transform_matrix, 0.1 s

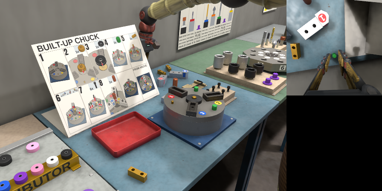R 864 202 29, 3 15 -99, -18 97 14, 30. Camera -93 780 507, 75 -47 -47, -53 -85 1
matrix: -0.984 -0.177 0.027 0.864 -0.171 0.974 0.149 0.202 -0.052 0.142 -0.988 0.029; gripper: 0.030

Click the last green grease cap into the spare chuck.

matrix: -0.984 -0.178 0.032 0.864 -0.171 0.973 0.152 0.202 -0.058 0.144 -0.988 0.026
